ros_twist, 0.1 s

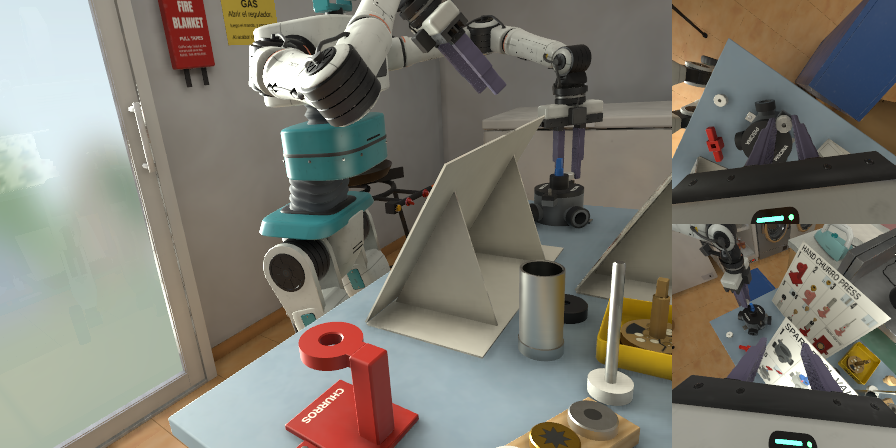R 415 -106 333, 54 33 -78, 53 -85 0, 64. L 546 191 94, 0 0 -100, 88 47 0, 29. Base. Camera 564 -1017 386, -46 84 -31, 89 44 -12

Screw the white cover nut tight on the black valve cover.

right_twist: {linear: {x: 0.000, y: 0.000, z: 0.000}, angular: {x: 0.00, y: 0.00, z: 0.00}}
right_gripper: {position: 0.064}
left_twist: {linear: {x: 0.000, y: 0.000, z: 0.000}, angular: {x: 0.00, y: 0.00, z: -1.82}}
left_gripper: {position: 0.022}
cmd_vel: {linear: {x: 0.000, y: 0.000}, angular: {z: 0.00}}
